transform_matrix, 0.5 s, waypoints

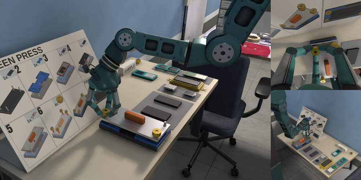R 490 116 905, -1 0 -100, -74 -67 0, 21, tips 0 -20 152, 16 9 152, -17 10 152. Base. Camera 118 741 1392, 35 -80 -49, -91 -41 3
matrix: 0.671 -0.741 -0.006 0.490 -0.741 -0.671 0.001 0.116 -0.005 0.004 -1.000 0.905; gripper: 0.021; thumb: 0.000 -0.020 0.152; index: 0.016 0.009 0.152; middle: -0.017 0.010 0.152
base: 0.000 0.000 0.000

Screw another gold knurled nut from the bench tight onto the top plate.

matrix: 0.473 -0.881 0.006 0.491 -0.881 -0.473 0.003 0.117 0.000 -0.007 -1.000 0.904; gripper: 0.007; thumb: 0.000 -0.013 0.149; index: 0.008 0.003 0.148; middle: -0.009 0.006 0.148
